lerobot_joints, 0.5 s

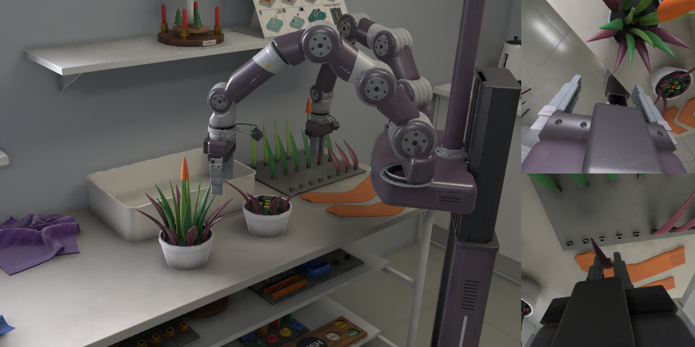R joints 40 32 36 92 -2 19 -2, 350 -433 135, 1 -2 -100, -59 -81 1, 22. L joints 6 39 4 86 0 50 -6, 523 237 284, 0 0 -100, 0 -100 0, 94. Torso joints 794. Base. Camera 144 1649 922, 18 -90 -39, -98 -20 2
{"right_j1.pos": 39.9, "right_j2.pos": 32.1, "right_j3.pos": 35.6, "right_j4.pos": 91.8, "right_j5.pos": -1.9, "right_j6.pos": 19.1, "right_j7.pos": -1.8, "right_grip.pos": 23, "left_j1.pos": 6.0, "left_j2.pos": 38.9, "left_j3.pos": 4.2, "left_j4.pos": 86.5, "left_j5.pos": -0.1, "left_j6.pos": 50.5, "left_j7.pos": -5.9, "left_grip.pos": 100, "t1.pos": 794.3, "forward.pos": 0.0, "left.pos": 0.0, "turn_left.pos": 0.0}

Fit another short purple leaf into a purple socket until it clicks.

{"right_j1.pos": 18.5, "right_j2.pos": 27.5, "right_j3.pos": 35.1, "right_j4.pos": 95.1, "right_j5.pos": -0.9, "right_j6.pos": 21.3, "right_j7.pos": 11.4, "right_grip.pos": 0, "left_j1.pos": 6.0, "left_j2.pos": 38.8, "left_j3.pos": 4.3, "left_j4.pos": 86.6, "left_j5.pos": 0.0, "left_j6.pos": 50.4, "left_j7.pos": -6.0, "left_grip.pos": 100, "t1.pos": 794.3, "forward.pos": 0.1, "left.pos": 0.0, "turn_left.pos": 0.0}
